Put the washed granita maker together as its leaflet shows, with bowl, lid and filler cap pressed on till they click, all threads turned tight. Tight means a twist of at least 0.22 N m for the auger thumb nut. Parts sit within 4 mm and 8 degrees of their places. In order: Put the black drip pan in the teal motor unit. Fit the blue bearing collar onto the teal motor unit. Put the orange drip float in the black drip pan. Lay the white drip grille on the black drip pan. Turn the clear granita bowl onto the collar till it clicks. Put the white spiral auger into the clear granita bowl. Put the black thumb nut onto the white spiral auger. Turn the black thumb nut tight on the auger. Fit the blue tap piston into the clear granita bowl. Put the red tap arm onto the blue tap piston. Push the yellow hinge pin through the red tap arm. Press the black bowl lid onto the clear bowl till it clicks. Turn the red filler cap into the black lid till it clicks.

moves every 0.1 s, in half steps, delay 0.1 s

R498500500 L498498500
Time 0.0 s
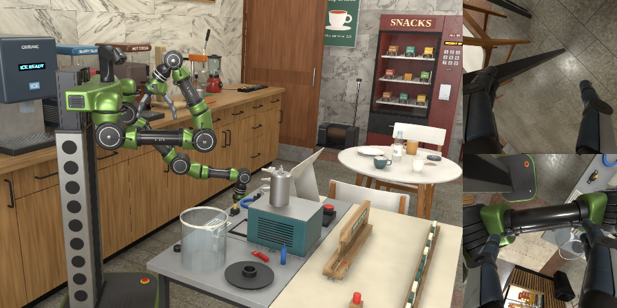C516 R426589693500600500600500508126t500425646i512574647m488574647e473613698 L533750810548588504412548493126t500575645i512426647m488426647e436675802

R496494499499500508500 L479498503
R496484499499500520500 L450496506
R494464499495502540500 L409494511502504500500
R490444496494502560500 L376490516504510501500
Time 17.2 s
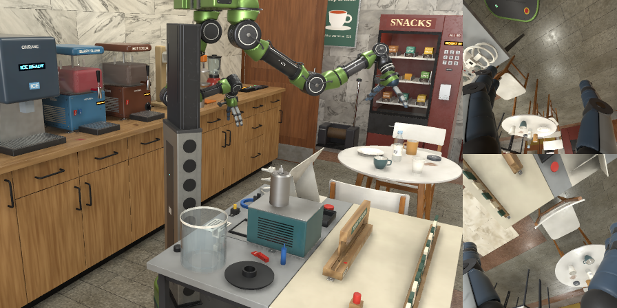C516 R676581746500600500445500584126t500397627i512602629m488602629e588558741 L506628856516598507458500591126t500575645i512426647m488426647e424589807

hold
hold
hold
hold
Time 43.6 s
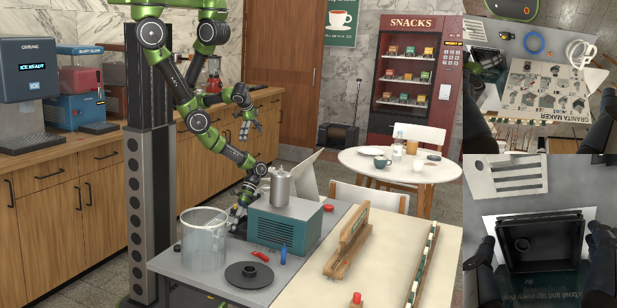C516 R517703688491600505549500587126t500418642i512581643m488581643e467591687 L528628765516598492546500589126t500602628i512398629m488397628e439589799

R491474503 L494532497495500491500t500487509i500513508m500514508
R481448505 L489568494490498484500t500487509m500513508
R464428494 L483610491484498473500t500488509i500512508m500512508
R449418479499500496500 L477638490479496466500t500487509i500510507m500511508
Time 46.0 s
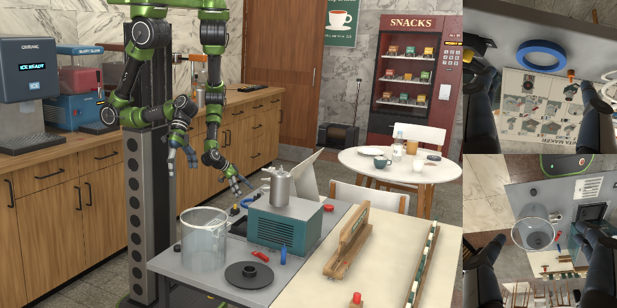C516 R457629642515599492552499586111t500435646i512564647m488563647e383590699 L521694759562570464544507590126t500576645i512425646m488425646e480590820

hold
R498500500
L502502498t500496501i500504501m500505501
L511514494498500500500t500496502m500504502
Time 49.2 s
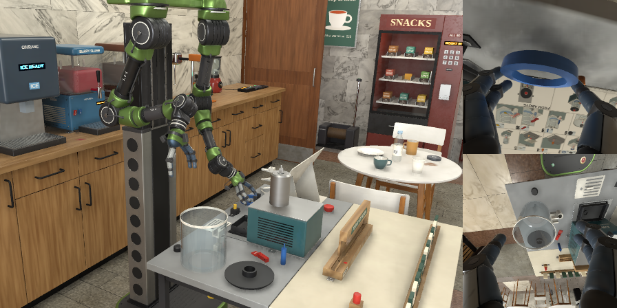C516 R457628641515598491552500585111t500435646i512564647m488563646e382589699 L530700754562569464544507590101t500560645i512438646m488447647e462595806

L513400458498512498500t500492501i500514502m500503500
L520398440496514497500t500486501i500518501m500507500
L522400429496516497500t500481501i500521502m500511501
L525402423496516497500t500483501i500518501m500507500
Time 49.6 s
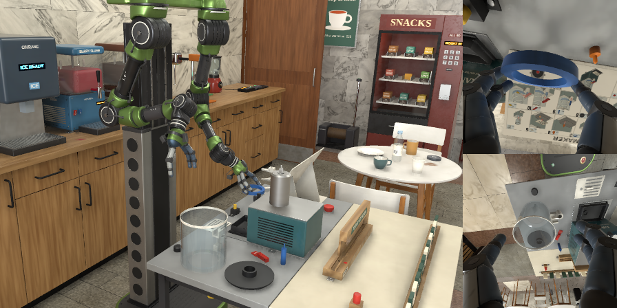C516 R457628641515598491552500585111t500435646i512564647m488563646e382589699 L532683746560569459550508586098t500559645i512438646m488450647e458591813

L525404421498516498500t500489501i500516502m500501500
L526404417496516497500t500493501i500514502m500496500
L526404417496516497500t500496501i500513502m500493500
L526406417496514499500t500497501i500512502m500494500
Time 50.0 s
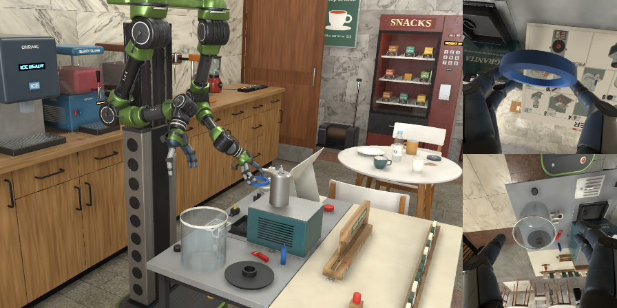C516 R457628641515598491552500585111t500435646i512564647m488563646e382589699 L535669735557568454557508582095t500557645i512436646m488454647e458590814

L526406417498514500500t500497501i500511502m500495500
L524406415498516500500t500497500i500510501m500496499
L524406417498516498500t500494501i500513502m500499500
L524406415496516497500t500490501i500516502m500504500
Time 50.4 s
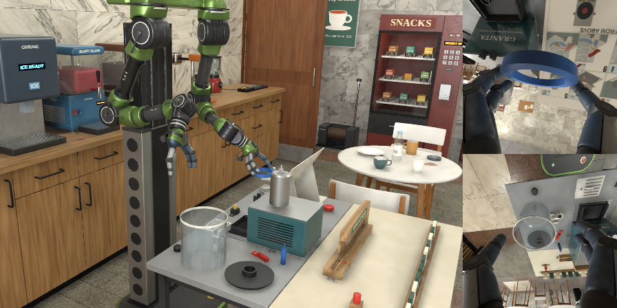C516 R457628641515598491552500585111t500435646i512564647m488563646e382589699 L540652719553567448564509576100t500560645i512438646m488447647e460593810

L524406415496514497500t500485501i500518502m500507500
L524406415496514497500t500486501
L522408412496516497500t500490501i500514502m500502500
L523412411498516498500t500493501i500513502m500497500
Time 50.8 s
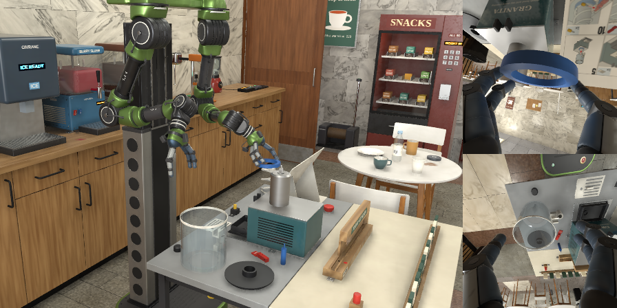C516 R457628641515598491552500585111t500435646i512564647m488563646e382589699 L544636705549565442571509570096t500558645i512438646m488453647e464596802

L525418407498516500500t500495501i500511501m500495500
L526428401500516500500t500496501m500495500
L529448395504516501500t500497501i500510501m500496500
L528468393506516501500i500509502m500497500
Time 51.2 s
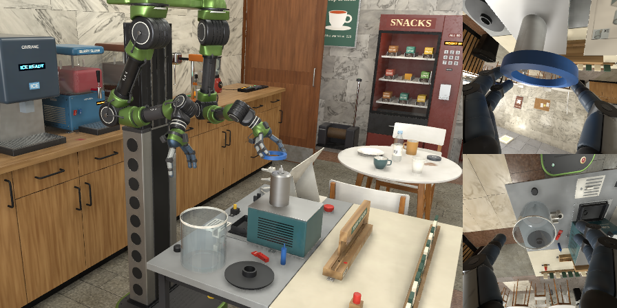C516 R457628641515598491552500585111t500435646i512564647m488563646e382589699 L548623689543565438577509563099t500559645i512438646m488448647e471600790

L527486399508514501500t500495501m500499500
L522498414508512501500t500491501i500513502m500502500
L517504436506510501500t500486501i500517501m500507500
L511504457504506503500t500481501i500522501m500511500
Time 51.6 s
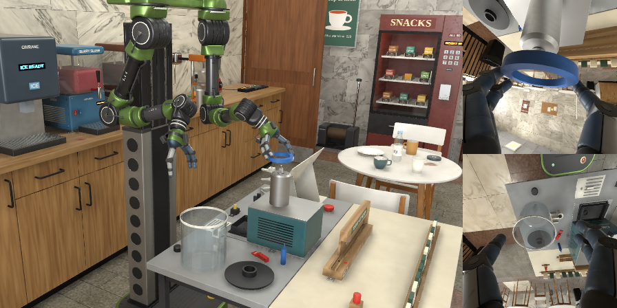C516 R457628641515598491552500585111t500435646i512564647m488563646e382589699 L552621672538568438582507558099t500559645i512438646m488447647e479602774

Lt500484501i500519501m500507500
Lt500490501i500516502m500501500
Lt500494501i500514502m500495500
Lt500496501i500513502m500493500
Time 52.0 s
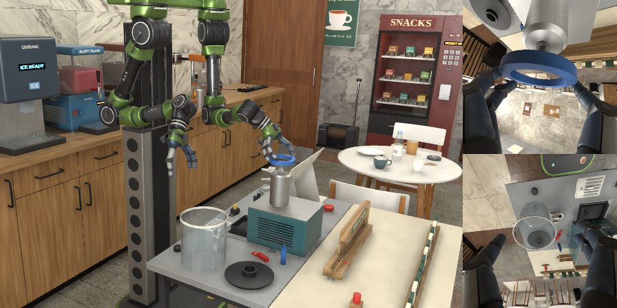C516 R457628641515598491552500585111t500435646i512564647m488563646e382589699 L553622668536569438583507556094t500557645i512437645m488455647e481602769

Lt500497501i500512502m500494500
Lt500497501i500511502m500495500
Lt500497500i500509501
Lt500495501i500512502m500499500
Lt500491501i500515502m500503500
Lt500485501i500519502m500507500
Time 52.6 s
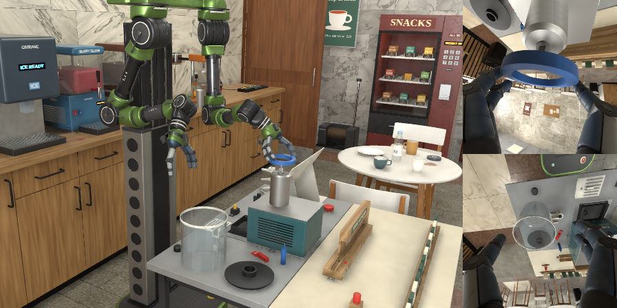C516 R457628641515598491552500585111t500435646i512564647m488563646e382589699 L553622668536569438583507556100t500560645i512438646m488447647e481602769

hold
Lt500488501i500515502m500503500
Lt500492501i500513502m500498500
Lt500495501i500512502m500496500
Lt500496501i500511502m500495500
Lt500497500i500510501m500495499
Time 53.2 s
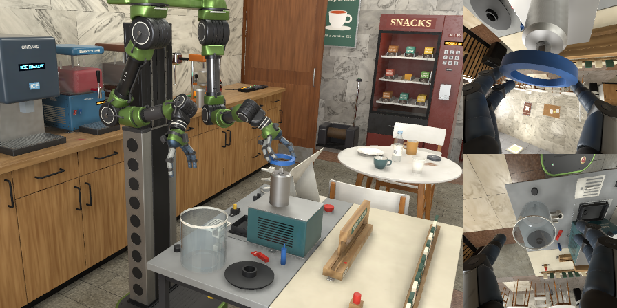C516 R457628641515598491552500585111t500435646i512564647m488563646e382589699 L553622668536569438583507556097t500558645i512437646m488450647e481602769

L498498502i500509501
Lt500495501i500511501m500499500
Li500510501
Lt500495501i500509501m500499500
hold
Lt500492501i500512501m500502500
L500500502t500491501i500513501m500503500
L500518502i500512501
L500538502498500500500t500493501i500511502m500501500
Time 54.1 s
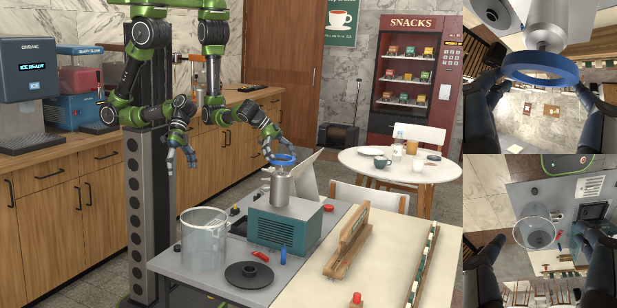C516 R457628641515598491552500585111t500435646i512564647m488563646e382589699 L553622668536569438583507556100t500560645i512439646m488447647e481602769

L498552502t500495501i500510502m500498500
L498552502t500496501i500509502
L498548502498502498500i500508501m500497500
L500546502t500496501
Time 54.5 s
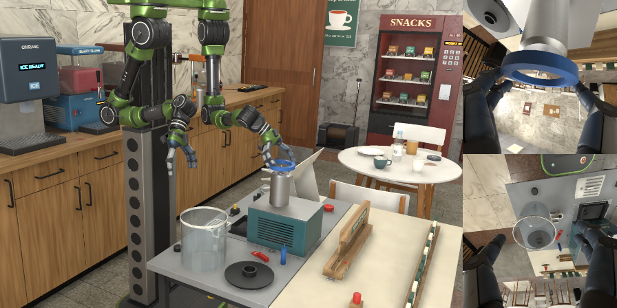C516 R457628641515598491552500585111t500435646i512564647m488563646e382589699 L553628668536569437583508556099t500559645i512438646m488448647e481602770

L500546502t500494501i500511501m500500501
L500546502t500490501i500514501m500503500
L498548502t500487501i500515501m500506500
L498554502t500486501i500516502m500506500
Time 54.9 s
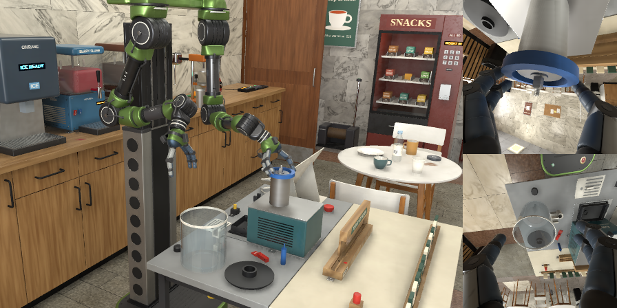C516 R457628641515598491552500585111t500435646i512564647m488563646e382589699 L553637668536568437583507555100t500560645i512439646m488447647e480602771

L498564502t500490501i500513502m500502500
L500570502t500493501i500512502m500498500
L500574502t500495501i500511502m500496500
L499576504t500497501i500510502m500496500
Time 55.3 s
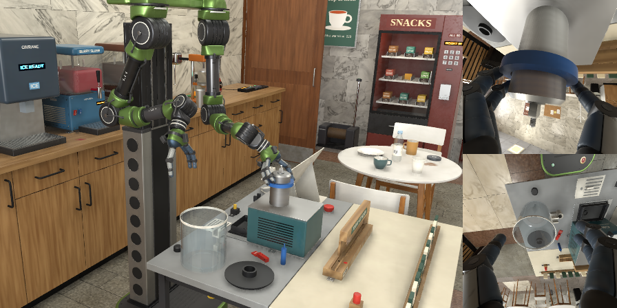C516 R457628641515598491552500585111t500435646i512564647m488563646e382589699 L553645668536568437583507555096t500558645i512437646m488451647e480602771

L499572504m500496500
L497564504t500497501i500509502
L498550502t500495501i500510502m500499500
L498540502t500492501i500513501m500503500
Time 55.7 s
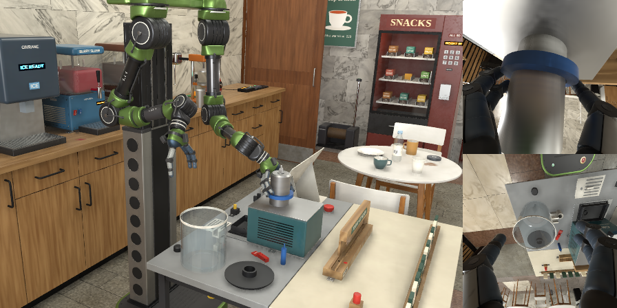C516 R457628641515598491552500585111t500435646i512564647m488563646e382589699 L553659668536568437583507555100t500560645i512438646m488447647e481602770

L500530502t500486501i500516501m500506500
L500526502t500481501i500520501m500510500
L500516502t500484501i500517501m500506500
Lt500491501i500515502m500501500
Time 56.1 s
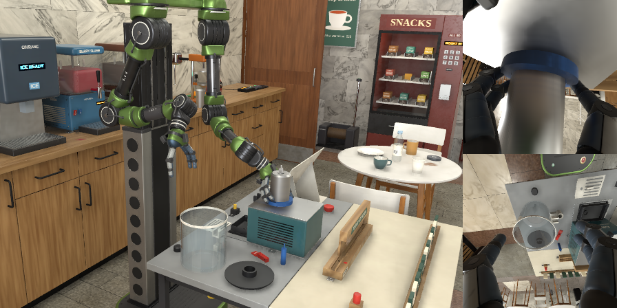C516 R457628641515598491552500585111t500435646i512564647m488563646e382589699 L553665668536568436583507555096t500558645i512438646m488451647e482602768

Lt500494501i500514502m500497500
Lt500496501i500512502m500495500
L498500502t500497501i500511502m500495500
Lt500497501i500510502m500496500
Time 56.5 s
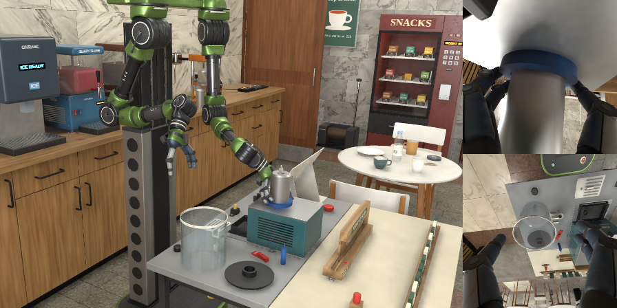C516 R457628641515598491552500585111t500435646i512564647m488563646e382589699 L553666668536568437583507555097t500558645i512437646m488451647e482602768

Lt500498500i500505501m500499500
Lt500499500i500499500m500502500
Lt500500499i500498500m500501500
Lt500502500i500497500m500499500
Lt500503500i500496500m500497500
Lt500507501i500494500m500490500
Lt500511500i500491500m500483499
